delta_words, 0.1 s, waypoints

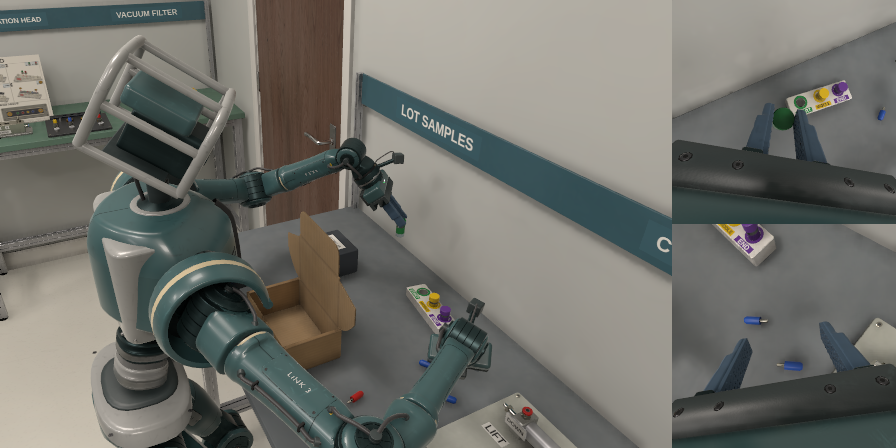R 256 781 814, 13 79 59, 98 0 -22, 80. L 176 664 1188, 62 78 -11, -18 0 -98, 24. Base. Camera 864, 1 50 87, 100 -2 0

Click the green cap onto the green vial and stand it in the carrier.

R right 0 tipaway 0 L right 0 tipaway 0 close 24 B502502493
